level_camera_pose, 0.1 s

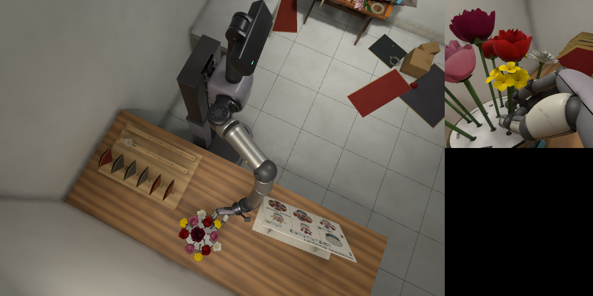R -23 1277 -76, -49 33 -81, -87 -22 43, 5, tips 14 31 105, 19 52 106, 3 47 103, -11 45 102. Base. Camera 1427, 1 97 23, 100 -1 0
R494819231451533419413478543005t500500500i500500500m500500500r500500500 B500500500

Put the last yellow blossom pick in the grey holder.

R498817237451533419413478543025t499491500i499508499m500514502r501509500
